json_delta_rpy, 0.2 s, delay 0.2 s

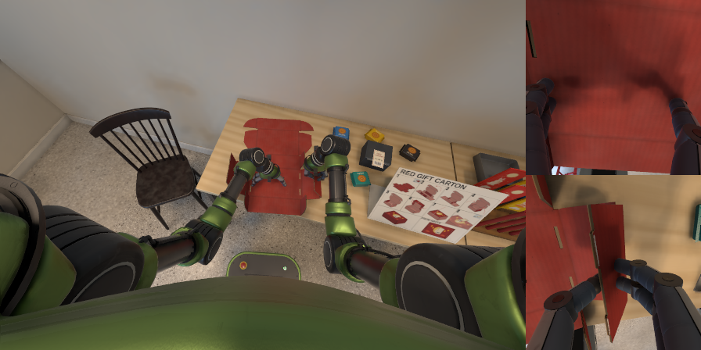R 506 -207 882, 0 -26 -97, -1 -97 26, 0, tips 0 -7 145, 12 9 147, -12 9 146. L 491 1 816, 0 0 -100, 0 -100 0, 126, tips 0 75 146, 12 -74 147, -12 -74 147. Base. Camera 92 3 1700, 45 3 -89, 7 -100 0

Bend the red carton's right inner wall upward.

{"right": {"position": {"x": 0.5, "y": 14.3, "z": 9.4}, "rotation": {"roll": -1.5, "pitch": 0.1, "yaw": -0.1}}, "left": {"grip": 0.93, "thumb": {"thumb_x": 0.0, "thumb_y": -1.1, "thumb_z": -0.6}}}
